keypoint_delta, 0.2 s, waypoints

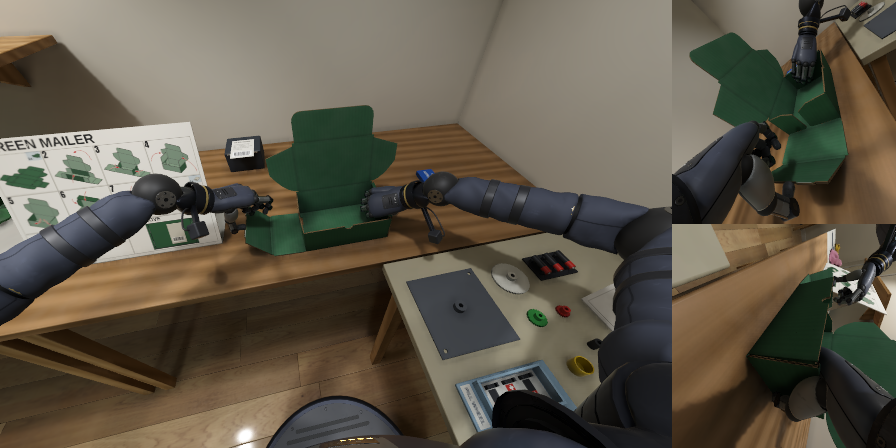R 117 495 509, -4 75 66, -99 8 -15, 7, tips 17 35 124, 21 56 124, 4 58 124, -12 59 121, -27 60 109. L -203 450 426, 13 97 20, -76 23 -61, 32, tips 14 -15 108, 16 -79 109, 6 -44 75, -10 -40 66, -22 -39 59. Base. Head -11 47. Camera 515, 0 73 68, 100 0 0

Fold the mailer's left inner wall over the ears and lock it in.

R500515500497497501511496503t500510497i500498499m500500500r500502500l500500500 L563443513491499504485505499t503498500i500500500m500500500r500500500l501500499 B500500500
